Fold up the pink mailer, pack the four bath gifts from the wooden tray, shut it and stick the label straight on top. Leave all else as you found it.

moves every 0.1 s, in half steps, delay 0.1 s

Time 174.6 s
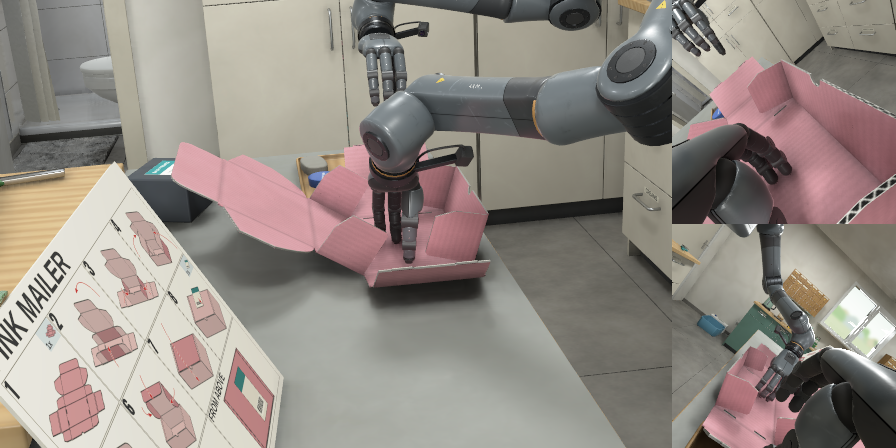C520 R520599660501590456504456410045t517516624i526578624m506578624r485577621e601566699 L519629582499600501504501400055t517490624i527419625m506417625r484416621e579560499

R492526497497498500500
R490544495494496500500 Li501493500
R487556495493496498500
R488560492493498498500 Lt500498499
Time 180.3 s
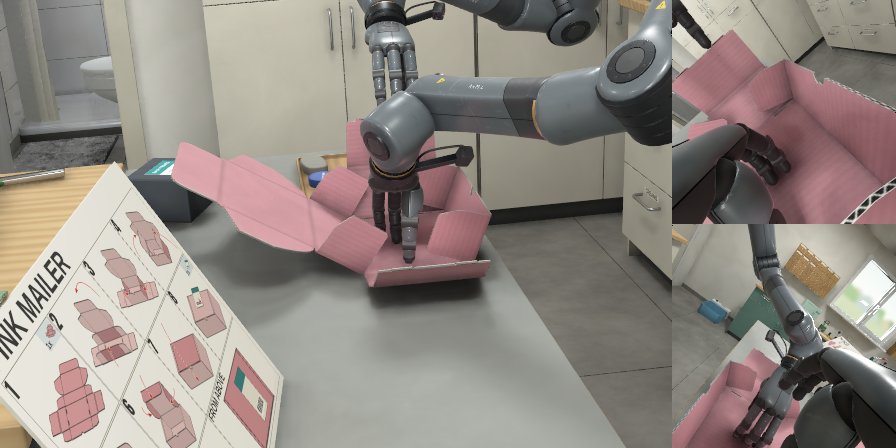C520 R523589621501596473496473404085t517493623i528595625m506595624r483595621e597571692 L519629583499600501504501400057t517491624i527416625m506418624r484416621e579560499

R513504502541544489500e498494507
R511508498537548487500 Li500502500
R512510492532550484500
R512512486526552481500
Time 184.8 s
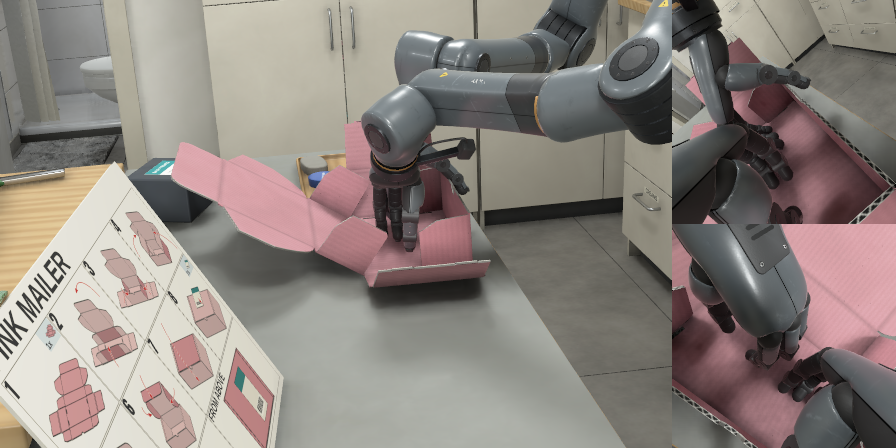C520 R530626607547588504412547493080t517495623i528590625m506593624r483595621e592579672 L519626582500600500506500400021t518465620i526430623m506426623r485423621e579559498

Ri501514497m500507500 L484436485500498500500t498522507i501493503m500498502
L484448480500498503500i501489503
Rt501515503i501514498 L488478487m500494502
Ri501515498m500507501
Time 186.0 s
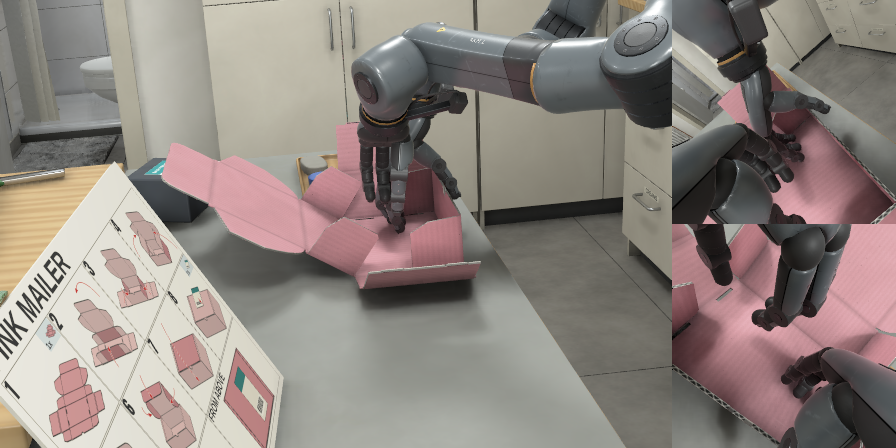C520 R529625607546589504412546493075t518508625i529602624m506598625r483595621e592579672 L516611578498600499508500400033t517478624i526428624m506428624r485427621e578554493

R511526503503500492500t500512500i499486502m500497500 L496488490500500506500
R517532506503500489500t500508500i499490501m500497500 L496484487500500506500
R520538506503500486500t500503500i500494501m500500501 L495486483501502510500
R514536506t500497500i500501500m500503501 L490496471499502525500
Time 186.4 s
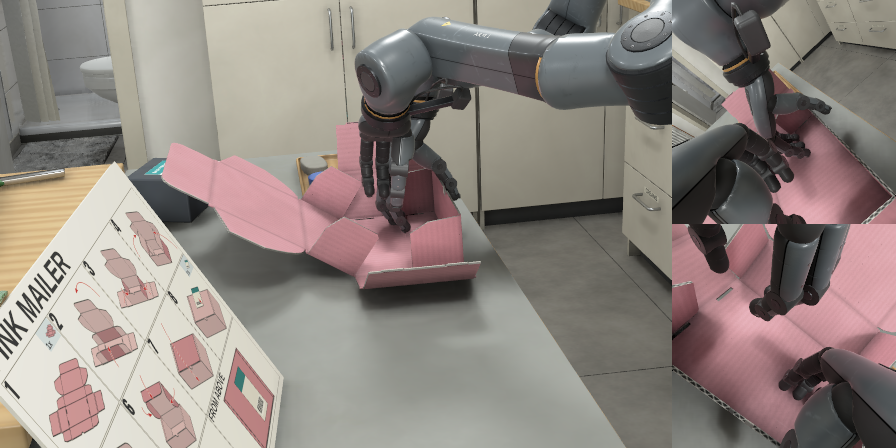C520 R530626607547588503412547493067t517509625i528591626m506594624r483593621e592579672 L515608576494600499508500400033t517478624i526428624m506428624r485427621e580552491

Rt500495500i501504500m500505501 L487504460497504541500
R517534506t500495500i501506500 L490508457497504544500
Rt500496500i501507500 L493508466497504538500
Rt500501499i500503499m500502500r500497500 L492506483499502523500
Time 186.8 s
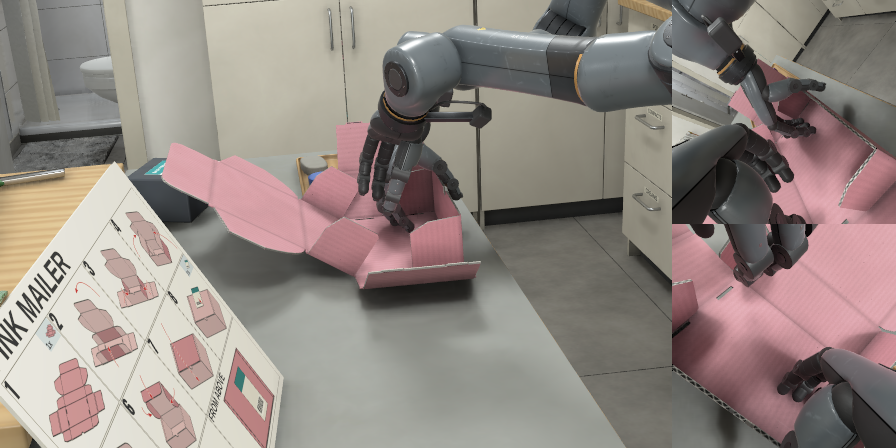C520 R529626607546589504412546493070t517504624i527588626m506593624r483593621e592579671 L513608568469595498506500400033t517478624i526428624m506428624r485427621e589551484

Rr500495500
Rt500502500i500503499
Ri500503500r500497500 L497502500
hold
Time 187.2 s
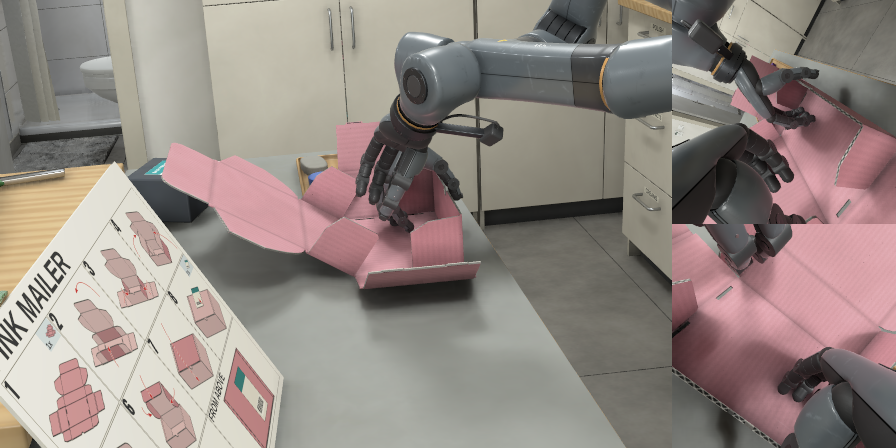C520 R529626607546589503412546493069t517504624i527588625m506592623r484589621e592579672 L512608566459591499505501400033t517478624i526428624m506428624r485427621e593551483

Rt500501500 L497502500t500495500i500502500m500503500r500503500
L489510500t500494500i500504500m500505500r500504500
L479516498t500494500r500504500
L477516496i500504500m500505500r500504500
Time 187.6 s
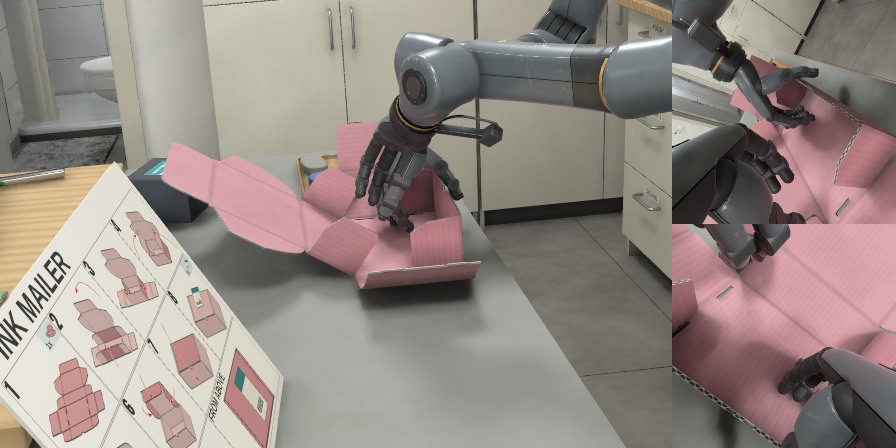C520 R529626607546589503412546493070t517503624i527588625m506592623r484588621e592579672 L511609566459591498505500400028t517475624i526430624m506430624r485430621e593551483

L477516496t500499500i500499500m500500501r500504500
L480520499499500501500t500493498i500504499m500502499
L483524499t500499500i500502500m500501500
L486528500t500496499i500502500m500502499
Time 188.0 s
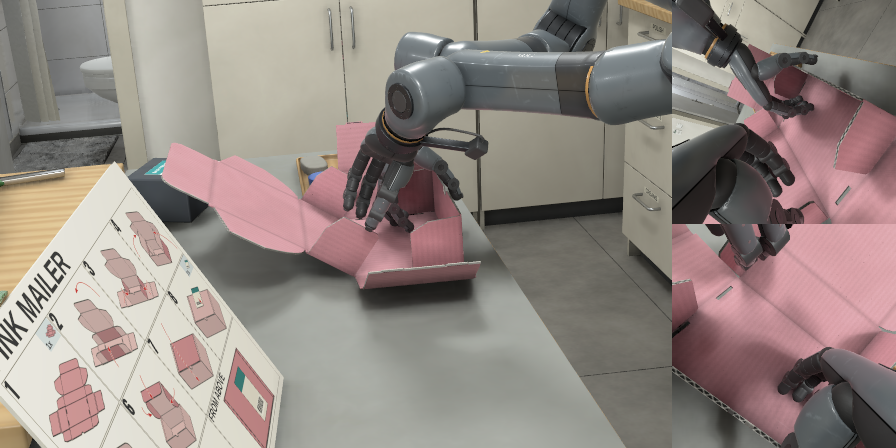C520 R529626607546589503412546493070t517503624i527588625m506592623r484588621e592579672 L507613565459591498505500400021t517471623i525433624m506433625r486434621e590552485

L486528500t500497499i500501500m500502500
L486528500t500502500i500500501m500500501
L487524501t500504501m500500501
L493514501
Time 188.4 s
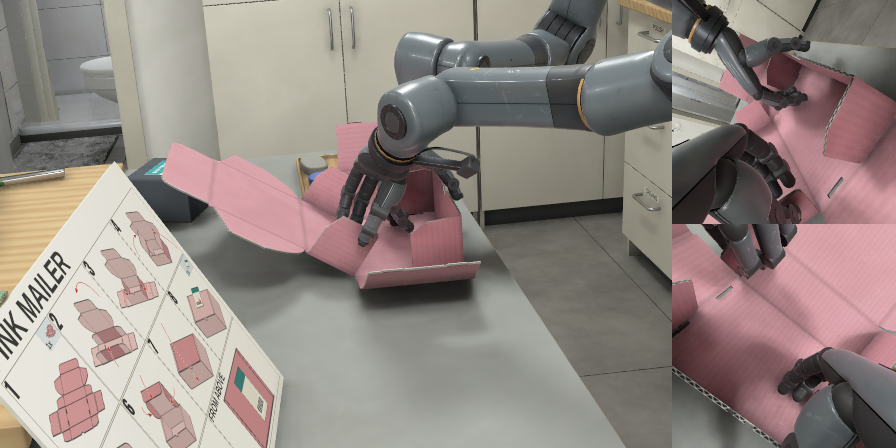C520 R529626607546589503412546493070t517503624i527588625m506592623r484588621e592579672 L504618565459591498505500400015t517467622i525435624m506436624r486435621e589554487

L496506501
hold
hold
hold
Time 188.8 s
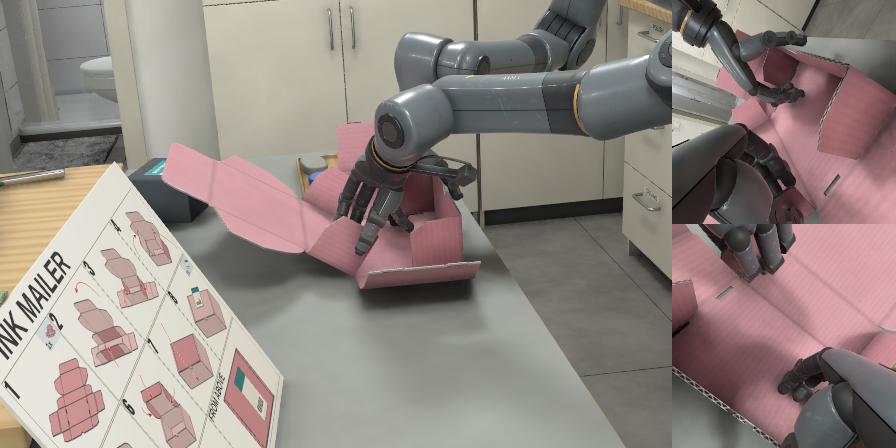C520 R529626607546589503412546493070t517503624i527588625m506592623r484588621e592579672 L503620565459591498505500400020t517472624i525435625m506435625r486435621e588555488

hold
L497502500
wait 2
L496502501t500499500i500503500m500502500
Lt500495500i499507500m500506500r500504500
hold
Lt500495500i499507499m500506499r500504500
Lt500495500i499507499m500506499r500504500
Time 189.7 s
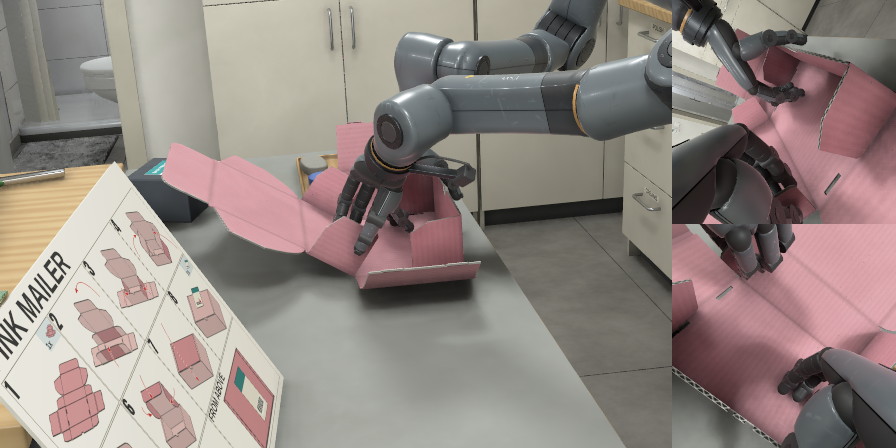C520 R529626607546589503412546493070t517503624i527588625m506592623r484588621e592579672 L503620565459591498505500400012t517468624i525440625m506440625r486438621e588555488

Lt500495500i499507500m500506500r500504500
Lt500495500m500505500r500504500
Lt500497500m500504500r500505500
Lt501493498i500505498m500501499r501509500
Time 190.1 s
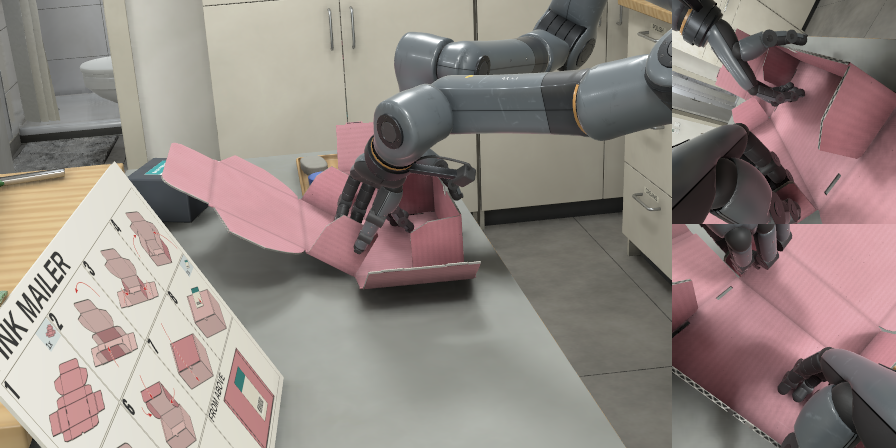C520 R529626607546589503412546493070t517503624i527588625m506592623r484588621e592579672 L503620565459591498505500400001t517464624i524446626m506446625r486442621e588555488

Lt501486495i499508496m500502498r501508500
Lt502481492i499510495m500503497
Lr500503499
Lt502482493i499512495m500505498r500504498
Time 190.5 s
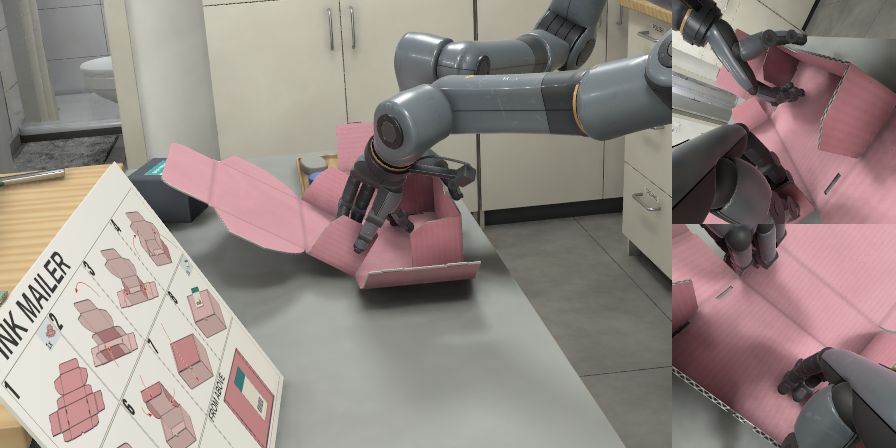C520 R529626607546589503412546493070t517503624i527588625m506592623r484588621e592579672 L503620565459591498505500400000t517462623i524447625m506447624r487448622e588555488

hold
hold
L500502500
L507504502500500503500
L515506502500500506500
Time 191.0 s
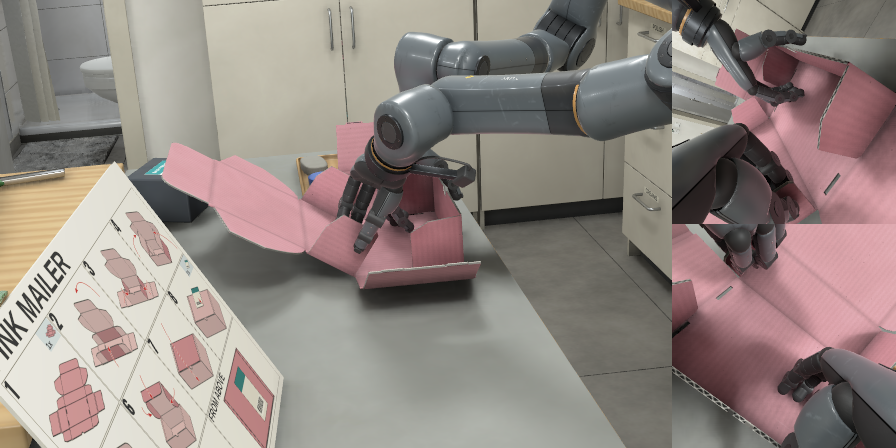C520 R529626607546589503412546493070t517503624i527588625m506592623r484588621e592579672 L503620565458591498505500400000t517462623i524448625m506448624r487449621e588555488

L520510504500500506500
L521512505500500503500
L521514505500500503500
L521516505t504482493m500503499
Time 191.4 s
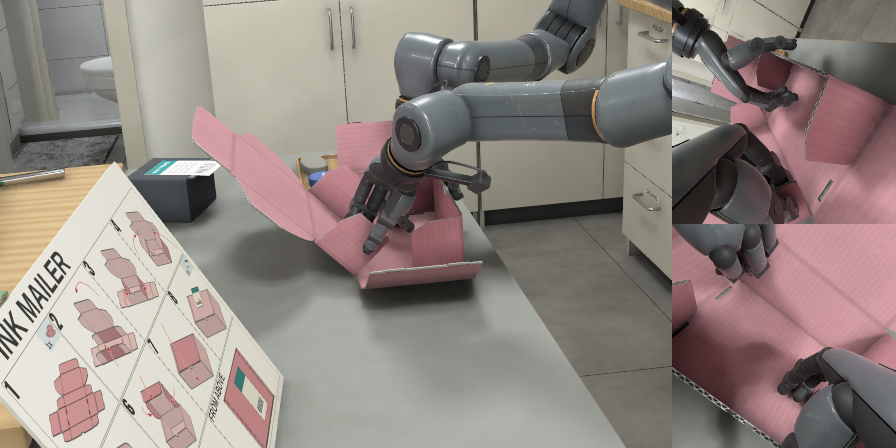C520 R529626607546589503412546493070t517503624i527588625m506592623r484588621e592579672 L507622565454589498504500400000t516462623i524448625m506448624r487449621e592557487

L520518504500498500500
L520520504
L517520503
L514522503
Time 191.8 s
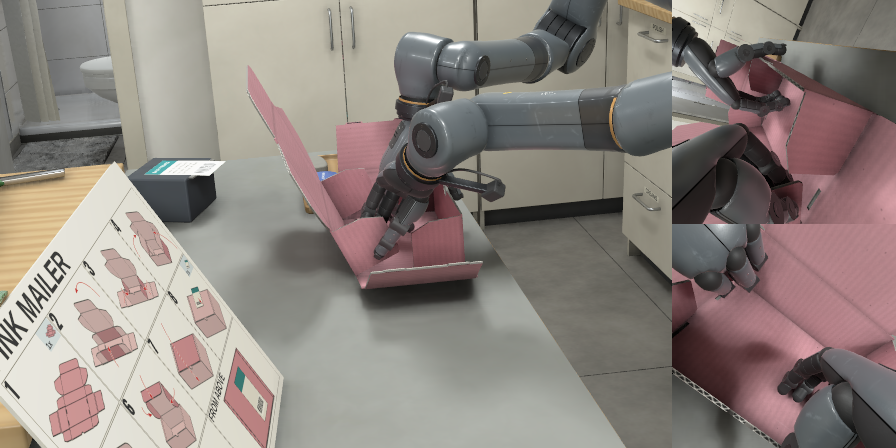C520 R529626607546589503412546493070t517503624i527588625m506592623r484588621e592579672 L510624566452588497505499400000t516462623i524447625m506448624r487450621e597559487

L513522502
L513522502
hold
hold
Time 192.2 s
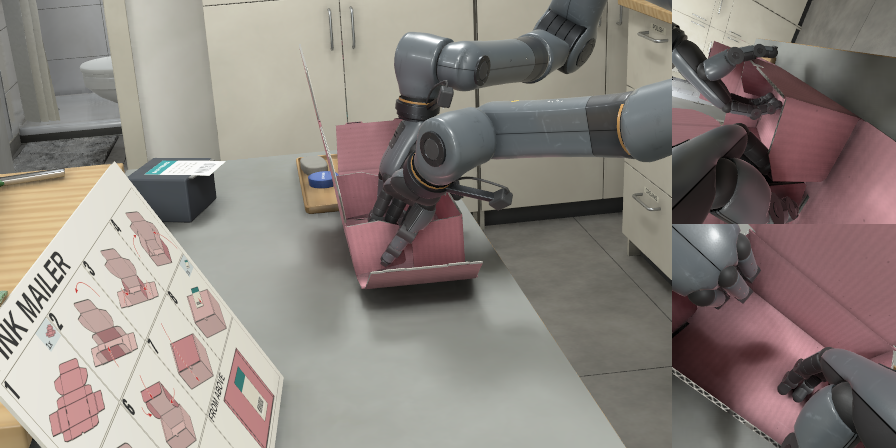C520 R529626607546589503412546493070t517503624i527588625m506592623r484588621e592579672 L512627566452587497505499400000t516462623i524447625m506448624r487450621e598560488

hold
L504512502500500500500
L506516500500500503500
L504516499501500504500t505482493i499513495m500502499
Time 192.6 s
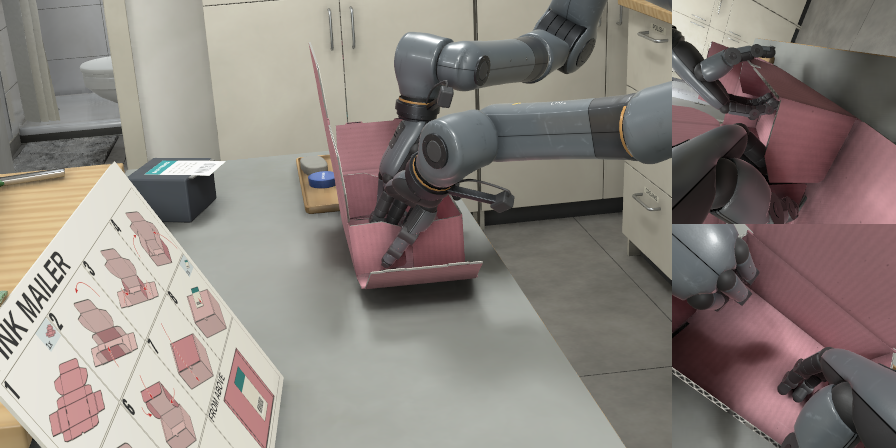C520 R529626607546589503412546493070t517503624i527588625m506592623r484588621e592579672 L512628566450587497505499400000t516462623i524447625m506448624r487450621e599560488

L504518499501500504500
L503518500
L501518499500500500500
L501522499499500501500
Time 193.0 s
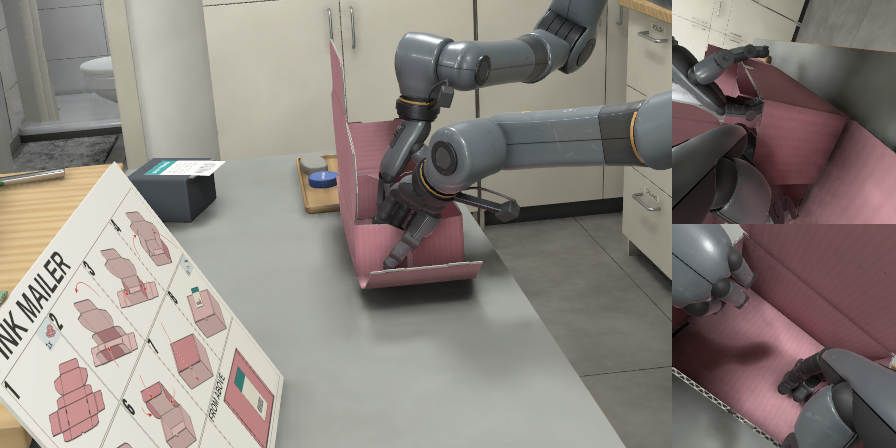C520 R529626607546589503412546493070t517503624i527588625m506592623r484588621e592579672 L513628566446584498505500400000t516462623i524448625m506448624r487450621e602562488

L501524499499498501500
Lt503481493i499511495m500504498r500502499
L500524497
hold
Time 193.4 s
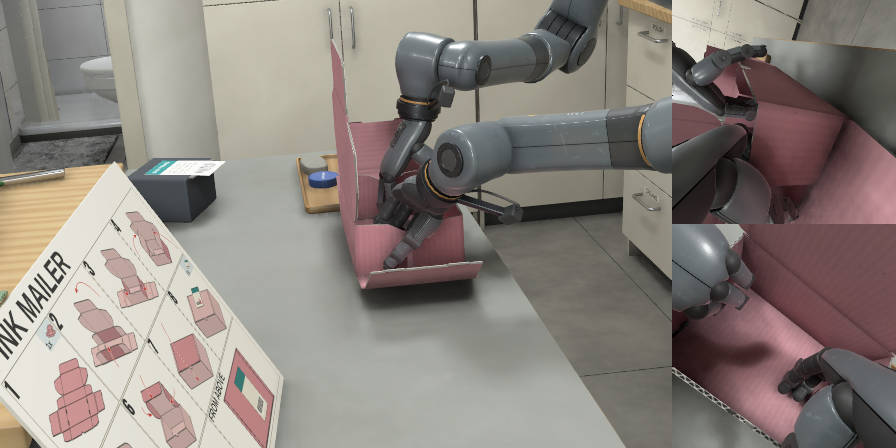C520 R530626607546589503412546493070t517503624i527589625m506592623r484588621e592579672 L513629566444583498505501400000t516463623i524448625m506449623r487450621e603563489

hold
L502524496499500501500t505473488i499516493m500506497r500503499
L503524497497500506500t506468485i498519491m500507497r500504498
L503526497497500508500t506467484m500507496
L503526497497500508500
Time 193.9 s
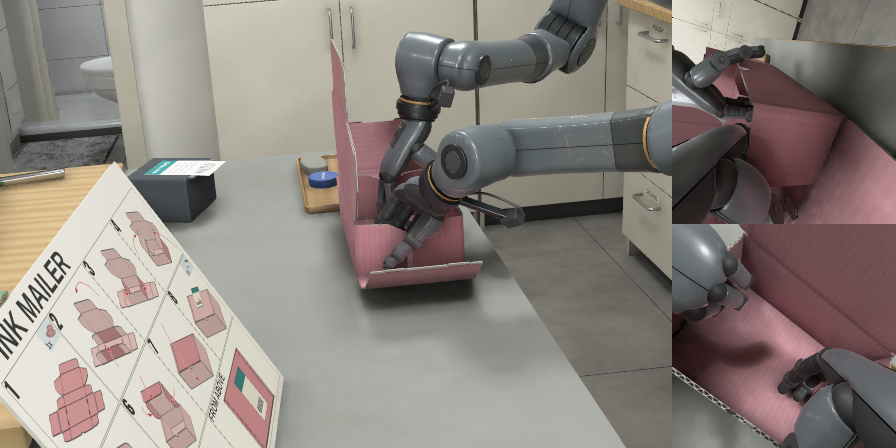C520 R530626607546589503412546493070t517503624i527588625m506592623r484588621e592579672 L513629566441581498505501400000t515462623i524449625m506449623r487450621e605564490

L502526496497500508500
L500526497497500508500
hold
L500524497
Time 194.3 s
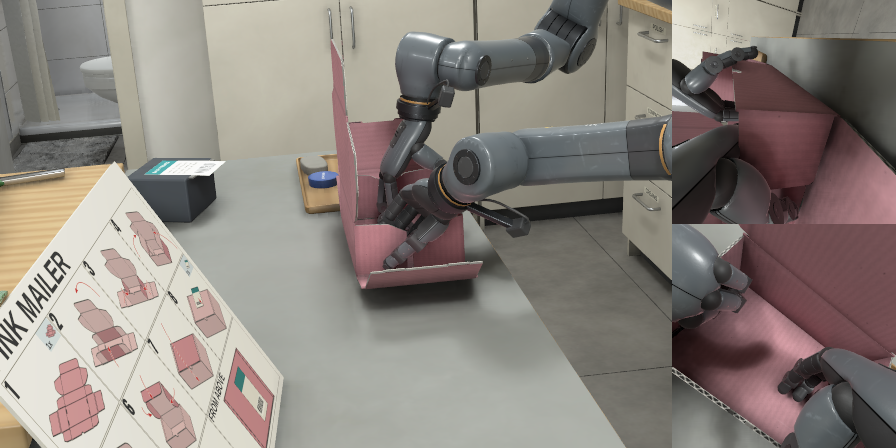C520 R530626607546589503412546493071t517503624i527589625m506593623r484588621e592579672 L513629566434575498505501400000t515463623i524449624m506449623r487451620e610566491

hold
hold
R517520506t500508500i500499500m500500501
R518506508t501520499i499492500m500496501
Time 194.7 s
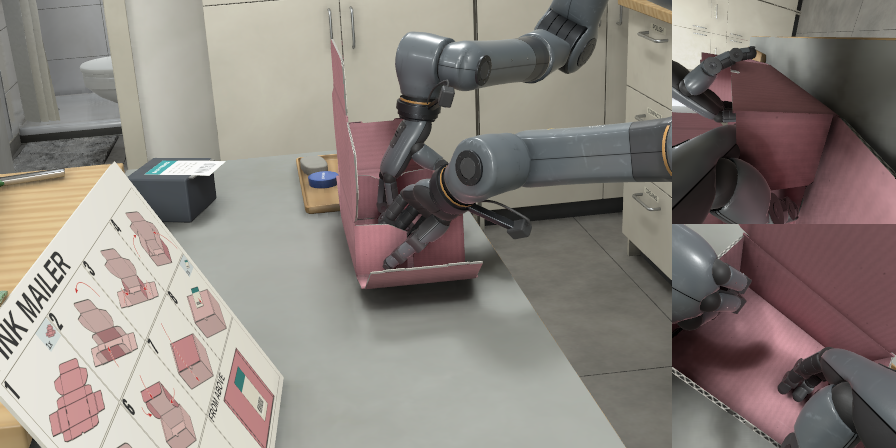C520 R530626607546589503412546493071t517504624i527589625m506593623r484588621e592579672 L513629566434575497505501400000t515463623i524449624m506449623r487451620e610567492

R520492506t502533496i499482500m500490501r500498500
R517474503t502533493i498479498m500487499r500495500
R515454502t502527492i498480497m500485499r501490500
R514444503t498483502i500503500m500494500
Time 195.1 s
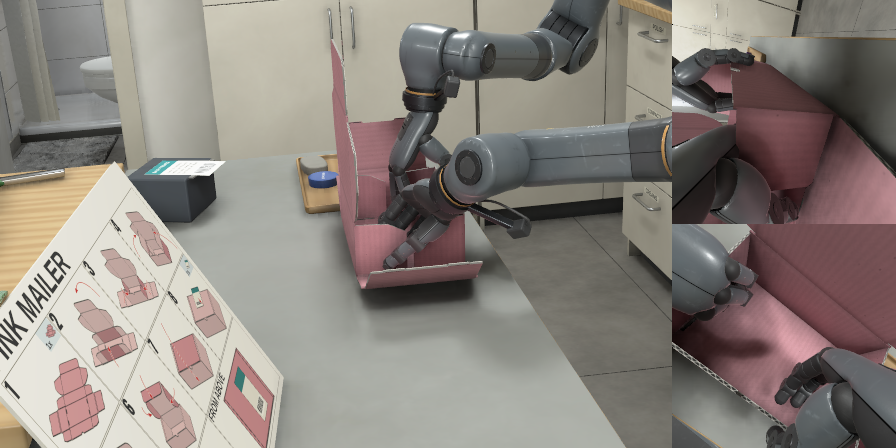C520 R534622608551586504414551493022t519537620i526571624m506582624r484585621e593579672 L513629566434575497505501400000t515463623i524449624m506450623r487451620e610567491

R507448502t497472505m500498501
R500472500t498471505i501511502
Rt499489501
Rt500499500
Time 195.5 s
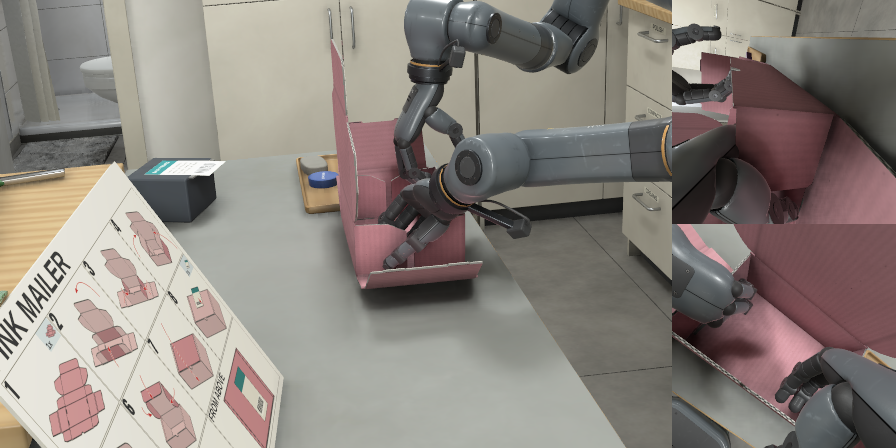C520 R536613608551586504414551494046t517514623i526577625m506577624r485578621e593579672 L513629566434575497505501400000t515463623i524449624m506450623r487451620e610567492

R497502500 L497502500500500500500
Rt500502500
hold
R500500500
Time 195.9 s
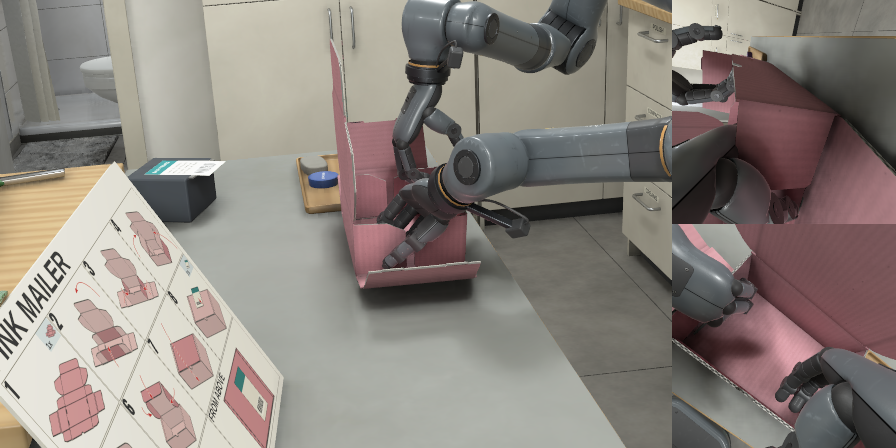C520 R536613608552586504415552494046t517515623i526578625m506577624r485578621e593579672 L513629566434575498505501400000t515462623i524449625m506449623r487450621e610567491

hold
hold
R499490499499500501500 L500508500
R499476499500500503500 L501512499499500499500
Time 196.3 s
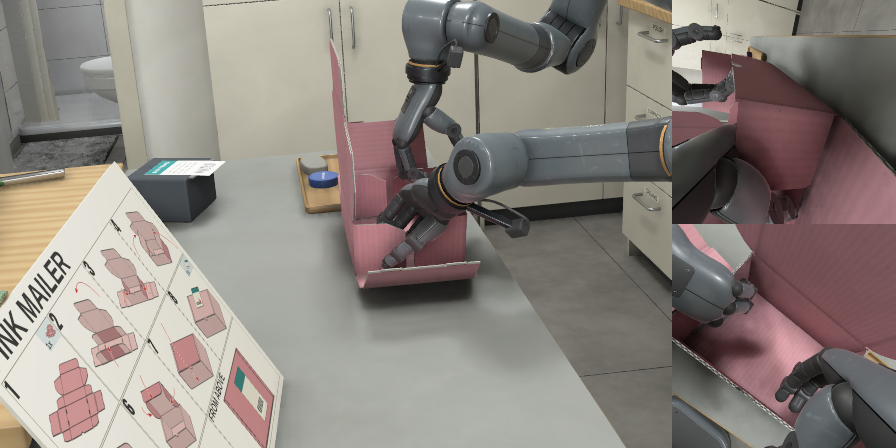C520 R536613608551586504415552494045t517516623i526578625m506577624r485578621e593579672 L513629566434575497505501400000t515462623i524449625m506449623r487450621e610567491

R499468499500500503500 L502518496
R497466500500498503500 L503524494
R490456507496484507500 L503526494
R482442516493466510500
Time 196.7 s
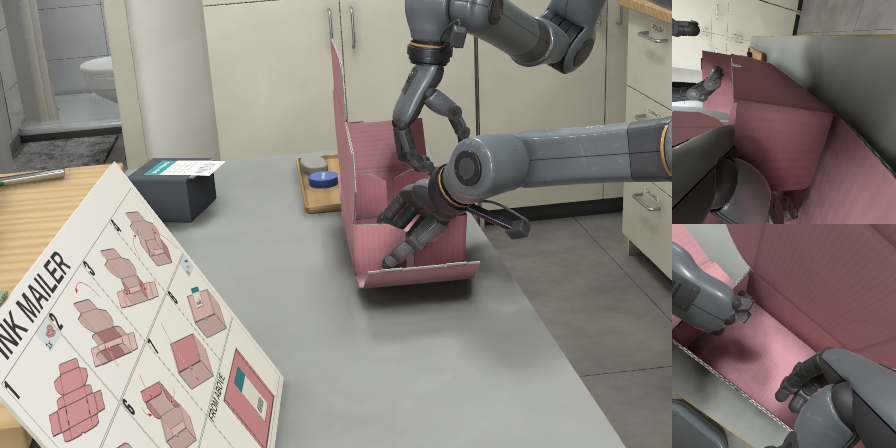C520 R536605608549587505413549491045t517516623i526578625m506577624r485578621e591579671 L513629566433574498505501400000t515462623i524449625m506449623r487450621e610567491

R476446525491452514500
R475462529488444517500
R472474532487442518500
R471476533487442518500
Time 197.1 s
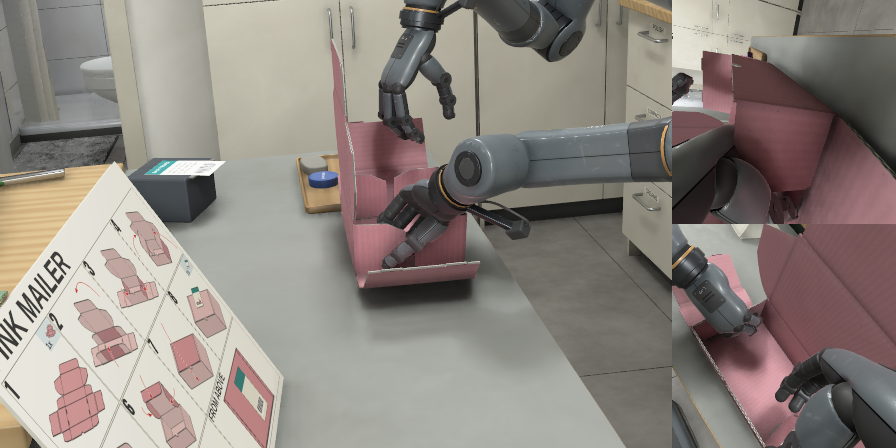C520 R531595614535593513418537455045t517516623i526578625m506577624r485578621e589575679 L513629566433574498505502400000t515462623i524449625m506449623r487450621e610567491

R472476532487442518500
R472478532487440518500
R473482536482442516500
R472486540480444516500
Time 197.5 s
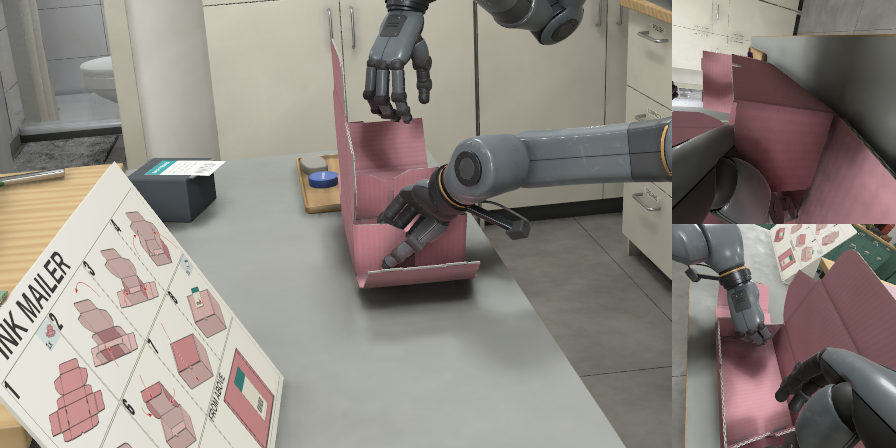C520 R524589621515598514444520420045t517516623i526578625m506577624r485578621e590570690 L513629566433574498505502400000t515462623i524449625m506449623r487450621e610567491

R473492544475446515500
R473498547470448512500
R474508551464450509500e514498509
R474514554460452507500e504502499
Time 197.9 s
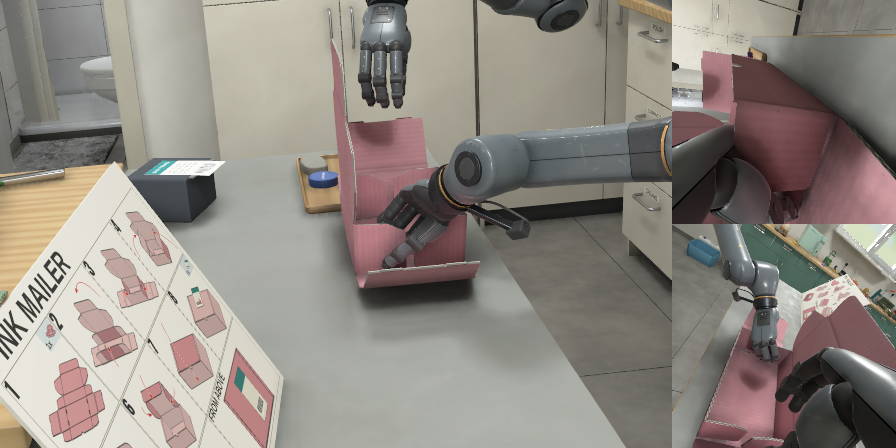C520 R519588631502600497480497402045t517516623i526578625m506577624r485578621e594566697 L513629566433574498505502400000t515462623i524449625m506449623r487450621e610567491

R475524561453460505500e499506493
R476534569448470502500
R482546574443482501500
R485556574441494498500
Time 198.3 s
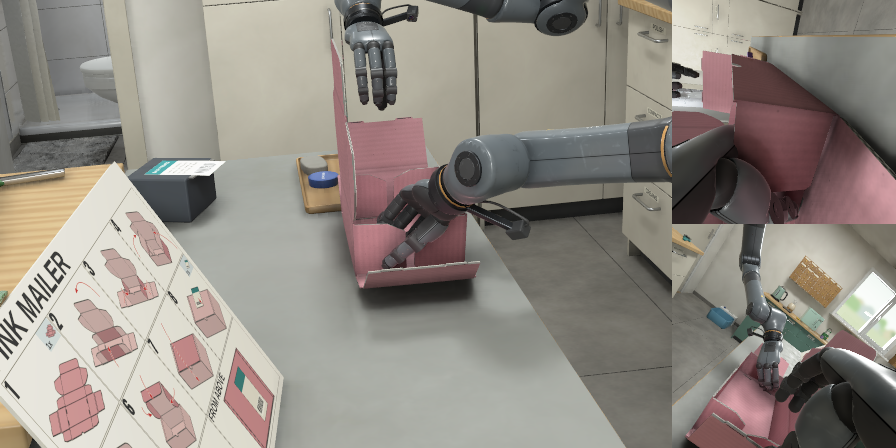C520 R515593644503592460507460409045t517516623i526578625m506577624r485578621e594567695 L513629566433574498505502400000t515462623i524449625m506449623r487450621e610567491

R489564559449498495500
R492566538461500496500
R494564514475500496500
R497560491487500498500
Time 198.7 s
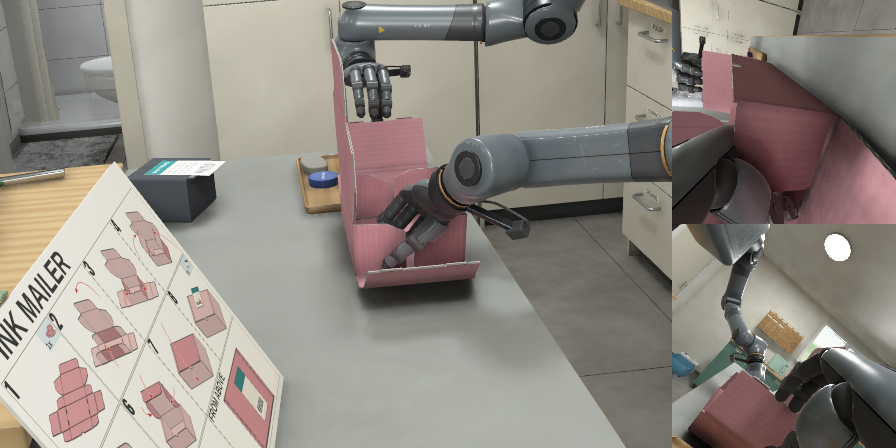C520 R514606654506571430507429430045t517516623i526578625m506577624r485578621e590570690 L513629566433574498505502400000t515462623i524449625m506449623r487450621e610567491

R498554483494500497500
R498548486497500497500
R497532491499500499500
R499514496500500500500
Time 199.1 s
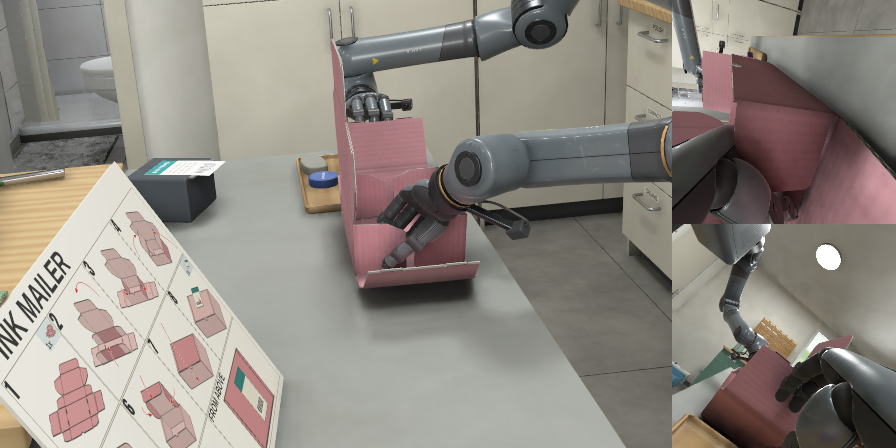C520 R514616651507566426506425434045t517516623i526578625m506577624r485578621e584570685 L513629566433574498505502400000t515462623i524449625m506449623r487450621e610567491

hold
hold
hold
hold
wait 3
